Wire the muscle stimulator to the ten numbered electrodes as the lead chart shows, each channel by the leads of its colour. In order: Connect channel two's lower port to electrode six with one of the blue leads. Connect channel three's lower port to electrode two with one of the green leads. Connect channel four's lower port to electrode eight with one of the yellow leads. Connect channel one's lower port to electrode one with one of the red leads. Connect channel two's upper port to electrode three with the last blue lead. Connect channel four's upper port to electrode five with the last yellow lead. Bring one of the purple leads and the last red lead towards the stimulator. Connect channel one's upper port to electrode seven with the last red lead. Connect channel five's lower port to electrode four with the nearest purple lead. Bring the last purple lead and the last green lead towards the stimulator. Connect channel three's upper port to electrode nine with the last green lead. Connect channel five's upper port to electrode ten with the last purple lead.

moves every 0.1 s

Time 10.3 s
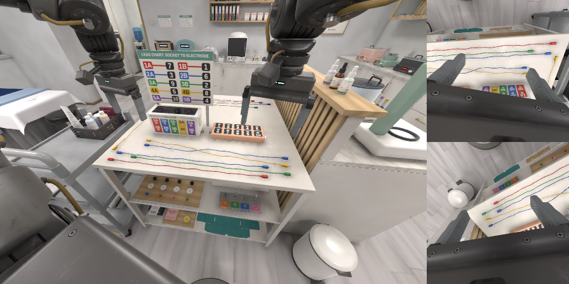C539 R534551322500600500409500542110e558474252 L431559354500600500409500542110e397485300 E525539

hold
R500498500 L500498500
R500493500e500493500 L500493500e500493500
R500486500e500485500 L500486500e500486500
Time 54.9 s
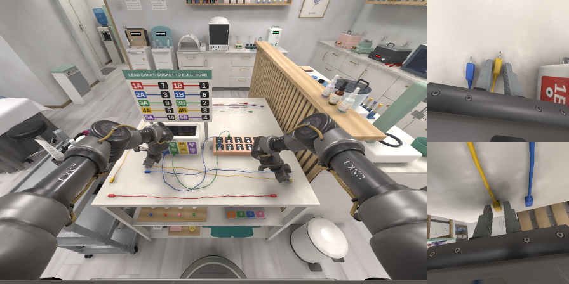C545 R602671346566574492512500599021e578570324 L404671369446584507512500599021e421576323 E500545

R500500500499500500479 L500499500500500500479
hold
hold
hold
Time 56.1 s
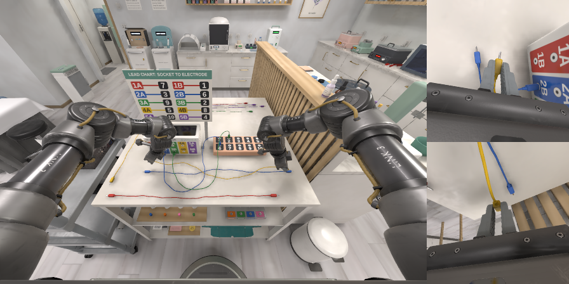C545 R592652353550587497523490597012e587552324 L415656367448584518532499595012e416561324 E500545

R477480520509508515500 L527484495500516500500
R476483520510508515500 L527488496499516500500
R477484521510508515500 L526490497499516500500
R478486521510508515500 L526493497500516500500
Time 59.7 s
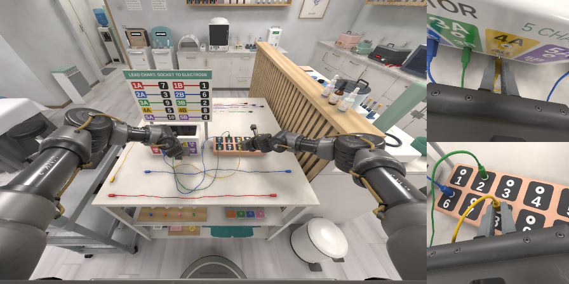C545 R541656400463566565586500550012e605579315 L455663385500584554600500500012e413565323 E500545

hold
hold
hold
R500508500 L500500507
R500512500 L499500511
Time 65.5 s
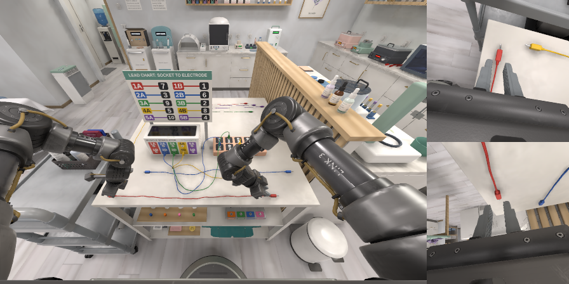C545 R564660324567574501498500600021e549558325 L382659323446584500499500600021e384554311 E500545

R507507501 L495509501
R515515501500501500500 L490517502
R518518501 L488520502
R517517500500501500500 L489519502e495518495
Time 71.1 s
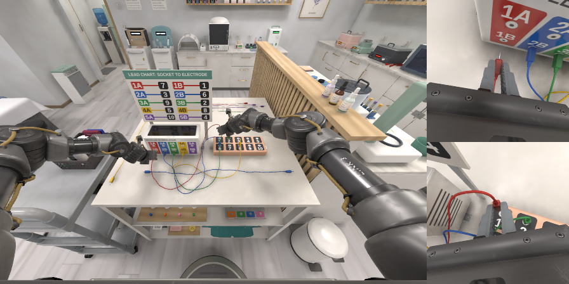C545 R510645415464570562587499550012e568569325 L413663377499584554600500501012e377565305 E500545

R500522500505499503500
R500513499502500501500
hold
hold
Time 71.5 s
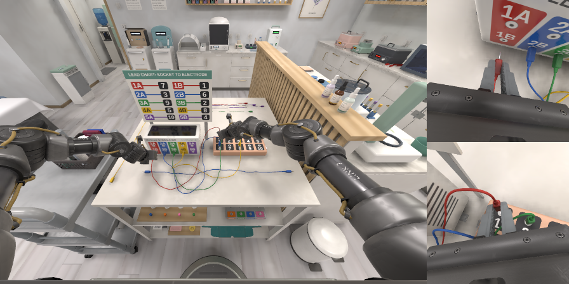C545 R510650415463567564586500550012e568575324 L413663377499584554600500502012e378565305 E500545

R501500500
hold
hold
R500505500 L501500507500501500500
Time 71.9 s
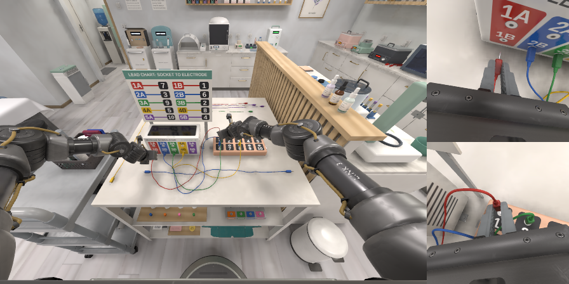C545 R511650416463567564586500550012e568575324 L413663378499584554600500501012e377565305 E500545

R500510500 L501500513
R500512500 L501500513
R500510501 L500500510
R500510500 L500500509
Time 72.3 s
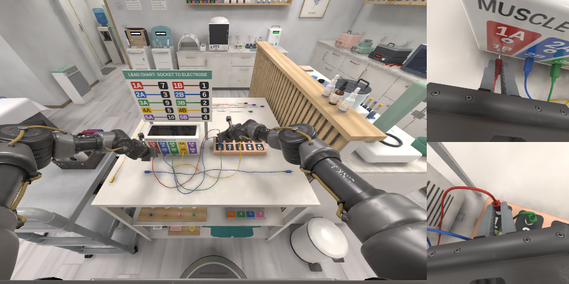C545 R510654416463567564586500551012e566578323 L413663383499584554600500501012e380566307 E500545

R500509499 L500499509
R501509499 L500500507
hold
R500505500499500500500
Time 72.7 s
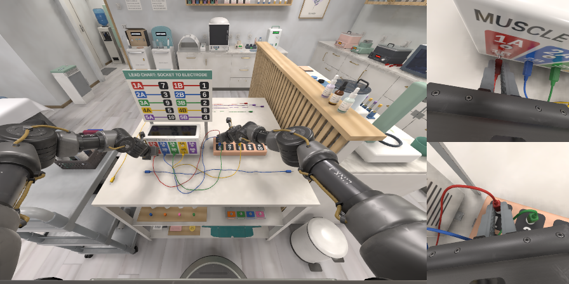C545 R511656416462567564586500551012e565580323 L413663385500584554600500500012e382567309 E500545

R500503500
hold
R500504500 L500499503
R500506500 L500500506
R500507500 L500500507
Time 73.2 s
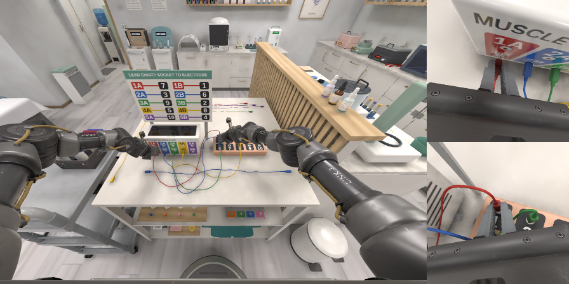C545 R511656416462566565586500550012e565581323 L413664386500584554600500500012e382567309 E500545

L500500507
R500507501
hold
hold
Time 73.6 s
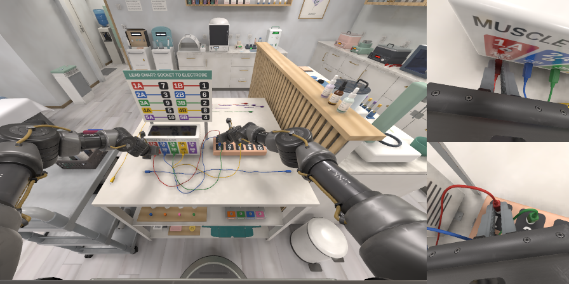C545 R511657417462566565586500550012e564581323 L413664386500584554600500500012e383567310 E500545

R500508500 L500500508
R500509500 L500500510
R500512501 L500500512
R500515501 L500500514
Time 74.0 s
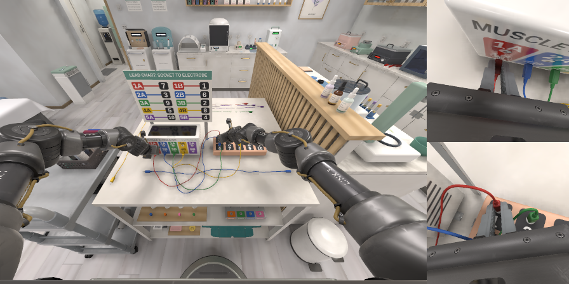C545 R511657417462565565586500550012e564582324 L413664388500585553600500500012e384567311 E500545

L500500514
hold
hold
R500504500 L500500504
R500499500 L500500499
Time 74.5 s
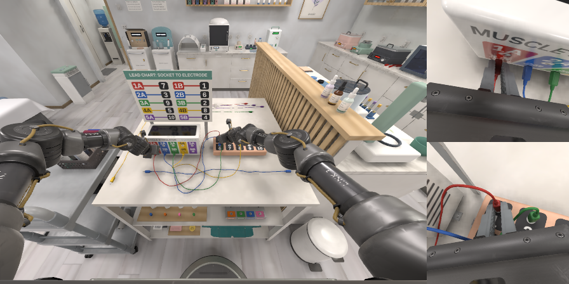C545 R511658417462566565586500550012e564583323 L413664388499585553600500500012e384567311 E500545

R500497500 L500500497
hold
hold
R501497500500500500510 L501499498500500500510
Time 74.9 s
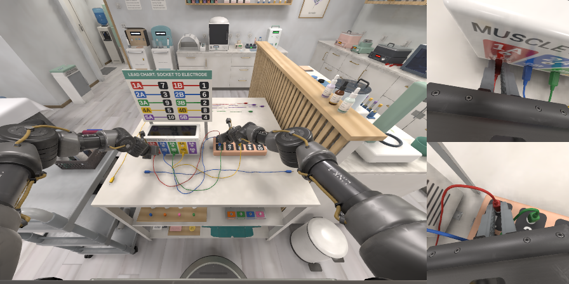C545 R510658415463567564586500551012e564581322 L413663386499584555600500501012e382567308 E500545

R501497500500500500509 L501499498500500500509
hold
hold
R501499498 L500499498
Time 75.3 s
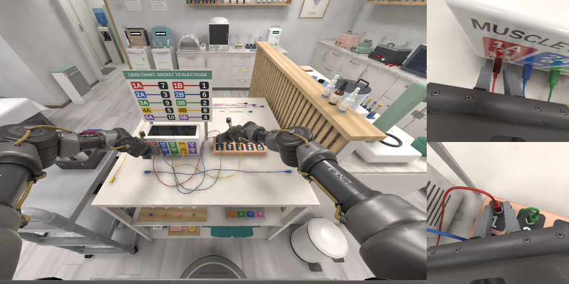C545 R511657416463567564586500551021e564581323 L413663386499584555600500501021e382567309 E500545

R505493493 L500493494
R511485486 L500486489500499500500
R521478477499499498500 L501482485500495500500
R529475470498498496500 L502482483500490500500
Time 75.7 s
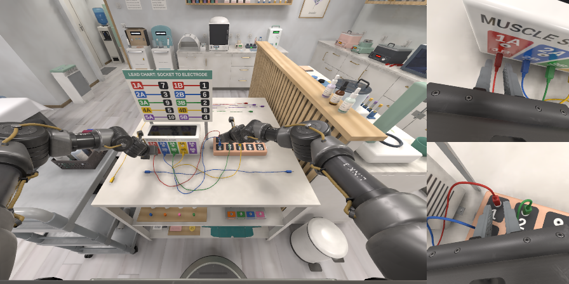C545 R515652410463568564586499551021e577574323 L414659382498584555600500503021e379564306 E500545

R536477467495495492500e543460500 L502485483500486500500
R538483468492492488500 L503489485500484500500
R536488471491491485500 L502492488500484500500e512495508
R535492473490491484500 L501493489500484500500
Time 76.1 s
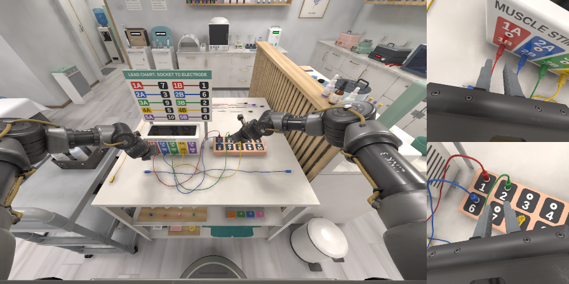C545 R530643397469578555580491559021e592558323 L414653376487583553597500525021e380561308 E500545

R534495474490491484500 L501494489500484500500
R534497476490491484500 L502495489500483500500
R533499478490491484500 L502497489499483501500
R533500479490491484500e503488498 L502497490499483501500
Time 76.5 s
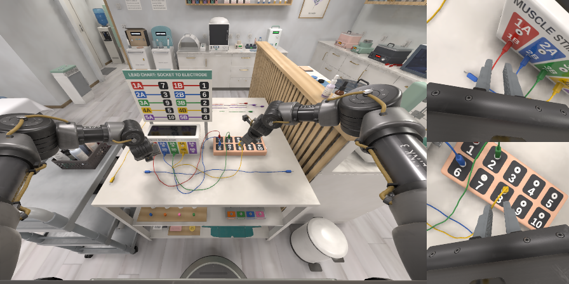C545 R544642388482590540569483570021e595548322 L415651371475583549588499547021e386561312 E500545

R532502479491491484500e501491499 L502499490499483500500
R531503480491491484500e497490500 L502499490500483500500
R530503481490492485500 L501499491500484500500e523497511
R530503481490492484500e492496502 L501500491500484500500e525492512
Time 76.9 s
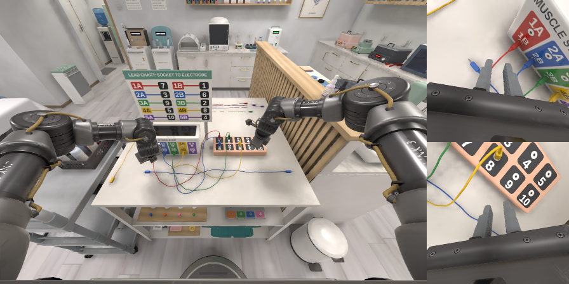C545 R557643379498596527555478581021e594544322 L415651367464584541575499567021e394561316 E500545

R530504482491491484500e493500502 L501500492500483500500e526490512
R529506483491491484500e491502503 L501501492499483500500e525493511
R529507483491491484500e491507503 L501502492499483500500e524493509
R528507484491492484500e490508504 L501502492500484500500e524495509
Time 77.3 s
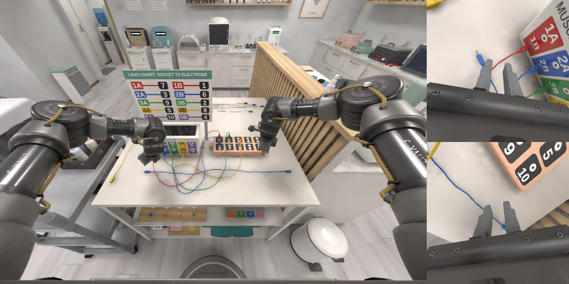C545 R569645372517597516539478589021e592545323 L416651363455584531556500583021e404557321 E500545

R527508485491492485500 L500502493500484501500e523494508
R526508485491492485500 L500503493500484500500e522497506
R526509485491491485500 L500504493500484500500e520498506
R525510486491491484500 L500505493500483500500e521497505
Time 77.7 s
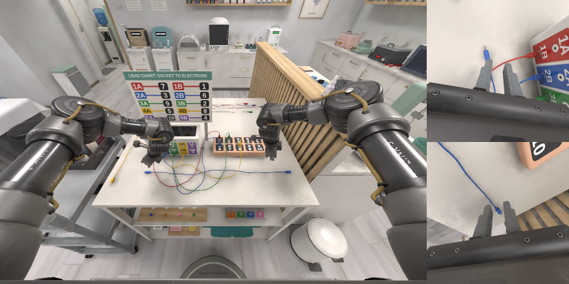C545 R580649366536593507523483596021e586548324 L416653361449584520536499593021e412556323 E500545

R525513486491491484500 L499507493499483500500e518503504
R523511490491492485500 L499504496500484500500e516501503
R522516489491492485500 L498509495500485500500e515507503
R518515492492492485500 L498508497500486500500
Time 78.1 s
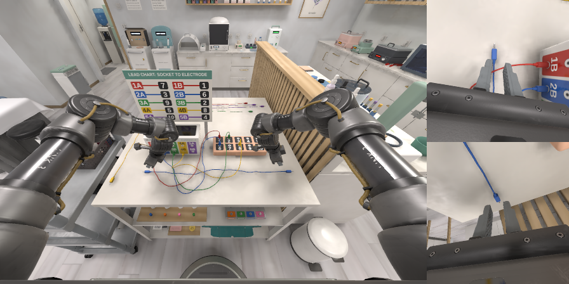C545 R590654361556583501509493599021e578554326 L415655358446584508513499599021e420557325 E500545

R514515494493493487500 L497509497500488500500
R509513497495494490500 L497509498500490500500
R505508498
R502503499499499498500
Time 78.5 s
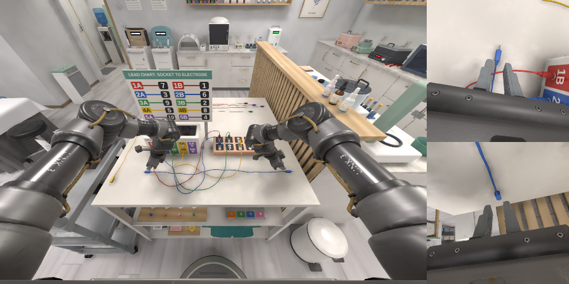C545 R595660359567575500500500600021e571563326 L414659358445584500498499600021e422561325 E500545

L500499499500500500500
L500500499
hold
R504504500 L497505501
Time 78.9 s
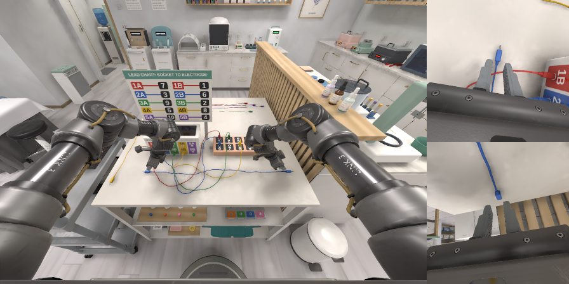C545 R595660359567574500500500600021e570563326 L414659358445584500498500600021e422561325 E500545

R512511500 L492513502
R518516500e515516496 L489520501
R519517501e515520496 L488520501
R517516500e514518495 L490518501
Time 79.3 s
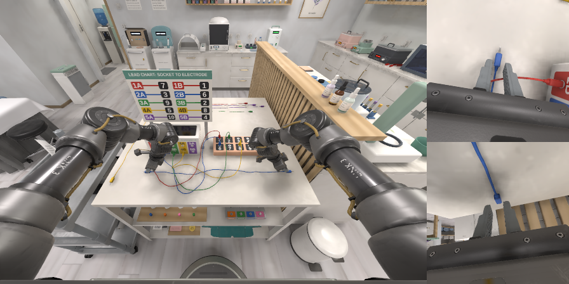C545 R601665359567574500500500600021e574569325 L410665358445584499498500600021e422566324 E500545

R514514500e511514495 L491514500
R510510500e508510496 L493511499
R506507500e505508497 L495507500
R503504499 L497505500
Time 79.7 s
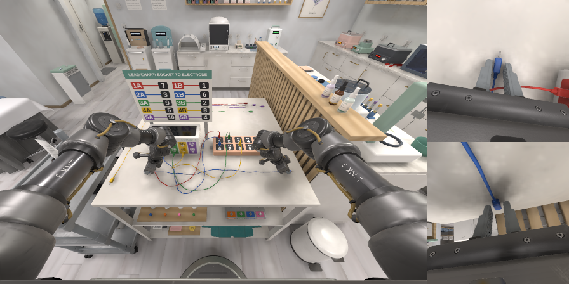C545 R606670359567574500500500600021e578574324 L407670358445584499498500600021e421570324 E500545

hold
hold
R500500500500500500479 L500499500500500500479
hold
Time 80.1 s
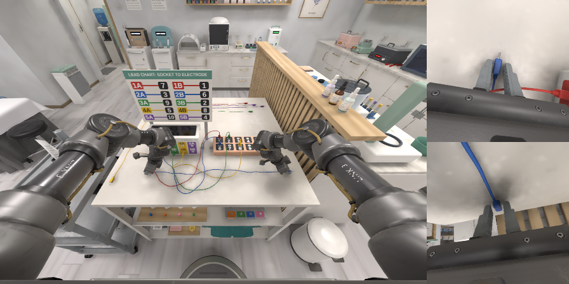C545 R606670359567574500500500600014e578575323 L407671358445584499498500600019e421570324 E500545

R500500500
hold
R500498501 L501499499
R497489502 L502491499500501500500
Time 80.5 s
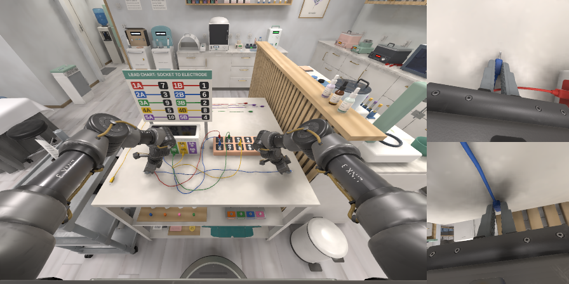C545 R606670359567574500500500600012e578575323 L407670358445584500499500600012e421570324 E500545

R494478503501500501500 L504482500500502500500
R489471506504503506500 L507476500500506500500
R484468510506506511500 L509473499500511500500
R481470515507508514500 L510474499500514500500
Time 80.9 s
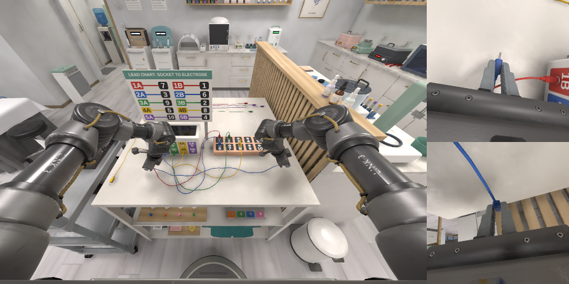C545 R600658363559581501505494600012e583564325 L410660358446584506510499599012e418562324 E500545

R478474518508509515500 L511477500500516500500
R476478520509509516500 L511482500499517500500
R476480521509509516500 L510485501499517500500
R476482521509509516500 L510487502500517500500e496482499
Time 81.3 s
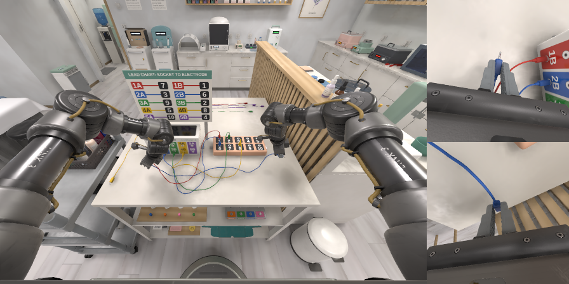C545 R591649371540592506521485597012e589554324 L415653358449584519534500594012e414553324 E500545

R476485521509509515500 L510489502500517500500
R476486522509509516500 L510491502500518500500
R476488521509509516500 L509492503500518500500
R475489522509509516500 L508493504500517500500
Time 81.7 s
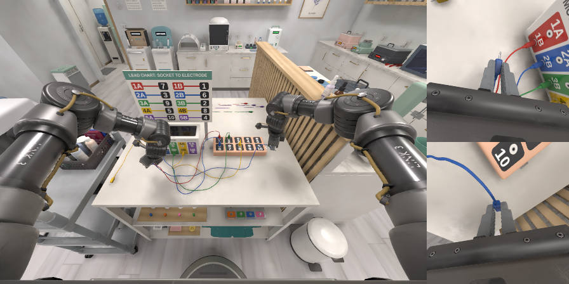C545 R580644380520597514537479590012e593551323 L419650360455584531557500582012e412548323 E500545

R475491522509509516500 L508495505500517500500e488495496
R475492522510509516500 L508496505500517500500e484500495
R475493522510509515500 L507497505500517500500e479506494
R475494523509509516500 L507497506500518500500e476509493
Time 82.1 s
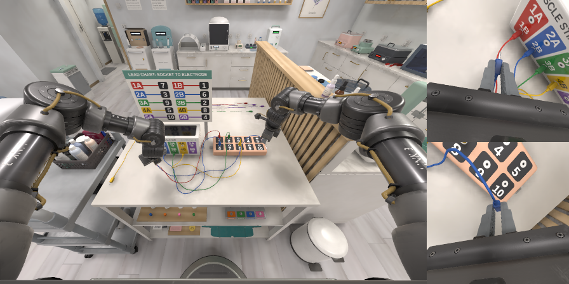C545 R570640390501597525554478581012e596552322 L422648362464584541575501566012e406547321 E500545

R475496522509508516500 L506499507500518500500e476509492
R476497522509508516500 L505500508500517499500e475509491
R476497522510509516500 L506500509501517499500e477506491
R477499522510509516500 L505500509501517500500
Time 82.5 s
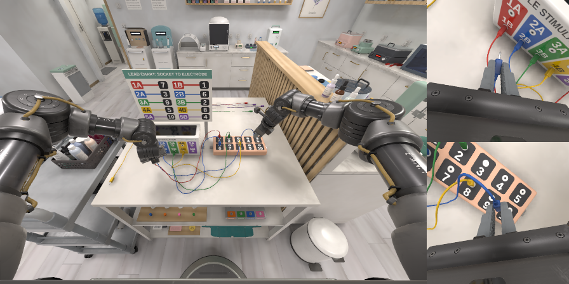C545 R560638399483591539568482571012e599556320 L425647365475584549589500545012e396550318 E500545

R476501522510509516500 L505500509500518500500
R477503522509509516500 L504502510500518499500
R477505522509509515500 L504503511500517499500e479506490
R477508520509509515500 L503503512500517500500e480510489
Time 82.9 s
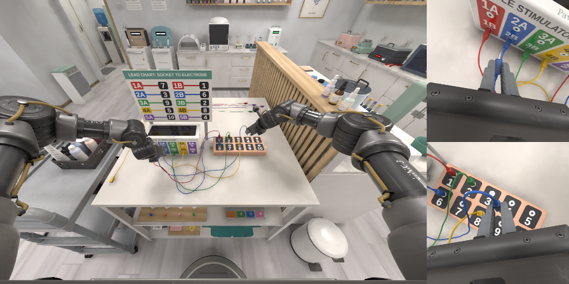C545 R550640408470580552580491560012e600565320 L426649370488584553598500521012e389552314 E500545

R478511519510509515500 L502504512500516500500e484509489
R482515516509507513500 L501504512500514499500
R485517514507506510500 L502502512500511499500
R490519509504504506500 L501502512500507500500
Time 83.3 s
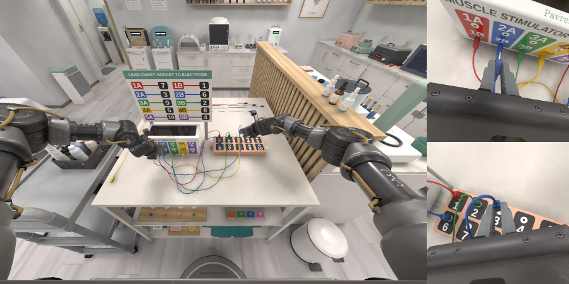C545 R543646415463568564586499551012e597576318 L427650375499584554600500503012e384554311 E500545

R494519505 L500502512
R497512501 L500501508
L501500503
R500500499
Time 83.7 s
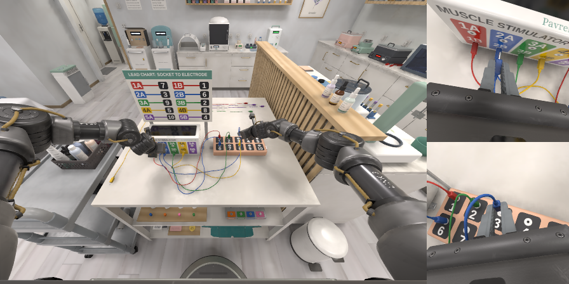C545 R542650416463567564587500550012e594580318 L427650378499584554600500502012e385555311 E500545

hold
hold
R499505500 L500500505
R499511501 L501500510
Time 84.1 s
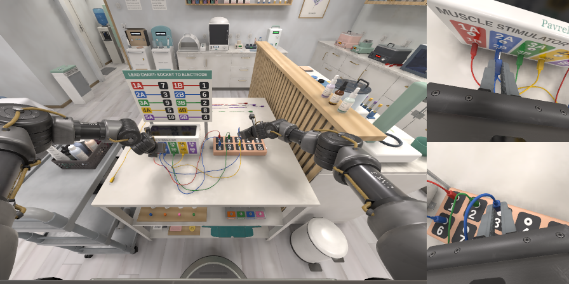C545 R542651416463567564587500550012e593581318 L427650379499584554600500502012e385555312 E500545

R499512500 L501500512
R500510500 L500500510
R501509500 L499500509
R501509500 L500499509
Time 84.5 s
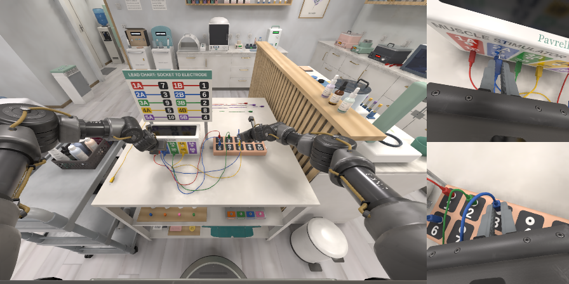C545 R541655416463567565586500550012e591583319 L427650384499584554600500502012e388556314 E500545

R500510499 L500500507
R500508500
L500500504501500500500
hold
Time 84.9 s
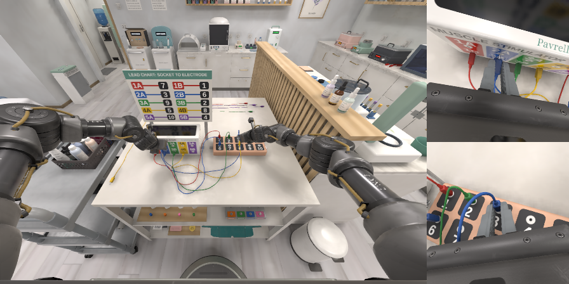C545 R541656416463567565587500550012e590585318 L427650384499584554600500501012e388556314 E500545

hold
R500507500 L499500507501500500500
R500511500 L499500512
R500514500 L500500514
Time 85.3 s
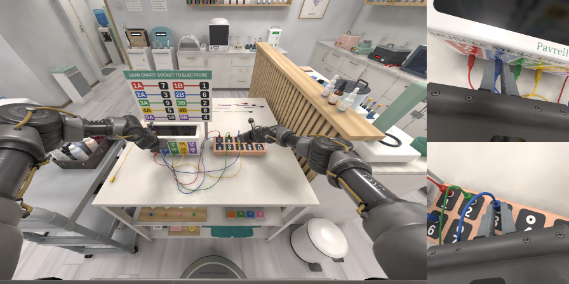C545 R542657417463566566587499550012e590585319 L427650387500584554600500501012e389556315 E500545

R500516500 L500500514
R500516500
hold
L500500509
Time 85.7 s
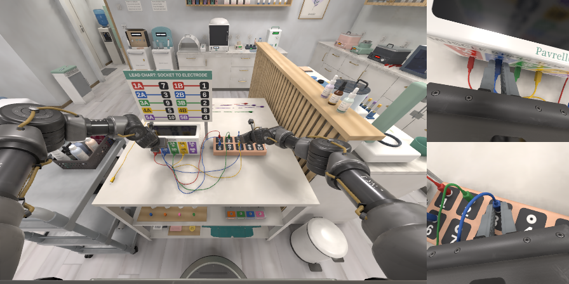C545 R542658417463565566587499550012e589587319 L427651388499584553600500501012e390557316 E500545

hold
hold
R500505500 L500500503
R500499500 L500500498
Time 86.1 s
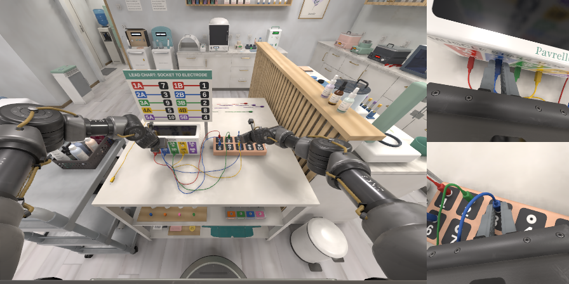C545 R542658416463566565587499550012e589586318 L427650387499584554600500501012e390556315 E500545

R500497500 L500500497
hold
hold
R500497500501500500510 L500499497500500500510
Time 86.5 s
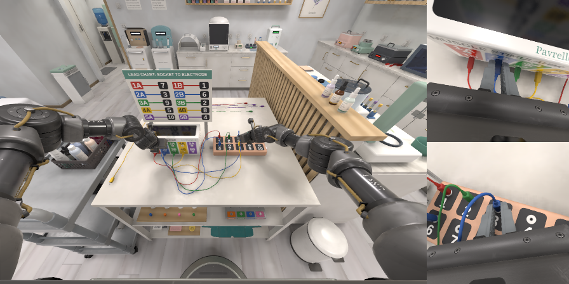C545 R541657415463567564586500550012e590585318 L427650386499583555600500501012e389556314 E500545

R500497500500500500509 L500499497500500500509
hold
hold
R501500497
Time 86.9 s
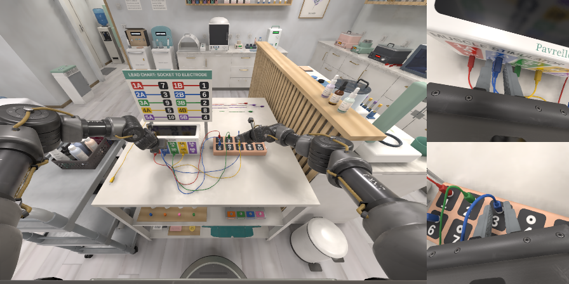C545 R541657416463567564586500550021e590585318 L427650386499583555600500501021e388556314 E500545

R506494492 L499496497
R512487485500499499500 L498491493
R518482477497495495500 L494487488499500500500
R520481473494490491500 L490486485498500500500
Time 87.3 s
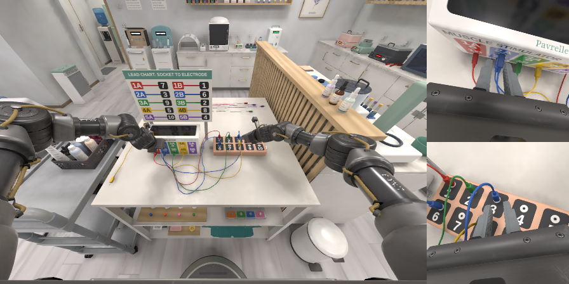C545 R547651408463571561584497554021e600580316 L425646382499584554600500501021e385554312 E500545

R521482473493488488500 L483488482496500500500
R521485473492487487500 L478490481493500500500e484486489
R523487473491487486500 L474493481492500500500e484485488
R525487474491487486500 L472495481492500500500
